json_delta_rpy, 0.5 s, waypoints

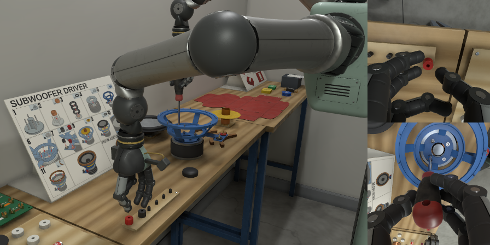R 549 27 1121, -3 8 -100, -95 -31 0, 26, tips 0 -23 145, 23 11 148, 0 21 146, -23 10 148. L 431 465 922, -1 0 -100, 1 100 0, 18, tips 0 18 145, 23 -15 147, 0 -17 146, -23 20 108. Base. Camera -15 1076 1380, 43 -84 -32, -88 -47 3

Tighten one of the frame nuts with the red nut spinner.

{"right": {"position": {"x": -1.5, "y": 3.0, "z": 0.0}, "rotation": {"roll": 0.0, "pitch": -0.2, "yaw": 63.4}, "grip": 0.09, "thumb": {"thumb_x": 0.0, "thumb_y": 12.5, "thumb_z": -4.3}, "index": {"index_x": 0.0, "index_y": -0.3, "index_z": -0.1}, "middle": {"middle_x": 0.0, "middle_y": -19.1, "middle_z": -7.3}, "ring": {"ring_x": 0.0, "ring_y": -0.3, "ring_z": -0.1}}, "left": {"position": {"x": 0.4, "y": -0.1, "z": -0.2}, "thumb": {"thumb_x": 0.0, "thumb_y": 0.1, "thumb_z": -0.1}, "index": {"index_x": 0.0, "index_y": 0.3, "index_z": -0.1}, "middle": {"middle_x": 0.0, "middle_y": -0.1, "middle_z": 0.0}, "ring": {"ring_x": 0.0, "ring_y": -0.2, "ring_z": -0.2}}, "base": {"forward": 0.1, "left": -0.1, "turn_left": 0.0}}
